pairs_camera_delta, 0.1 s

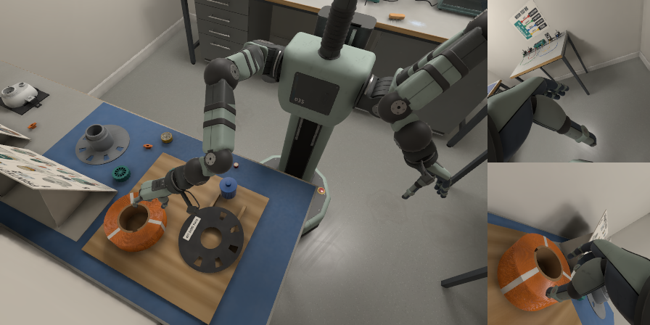R -269 123 753, -37 57 74, -92 -10 -38, 42, tips 13 2 105, 13 77 105, 5 37 62, -8 34 55. L 466 83 677, 0 79 61, -100 6 -7, 81, tips 13 10 103, 18 -89 104, 3 -89 105, -11 -90 102. Base. Camera 1631, 2 -57 -82

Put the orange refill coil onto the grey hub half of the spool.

R: position x=+4 y=+21 z=+21 rotation rx=-0.2 ry=+0.5 rz=-0.4 grip=-1 thumb thumb_x=+0 thumb_y=+0 thumb_z=+0 index index_x=+0 index_y=+0 index_z=+0 middle middle_x=+0 middle_y=+0 middle_z=+0 ring ring_x=+0 ring_y=+0 ring_z=+0
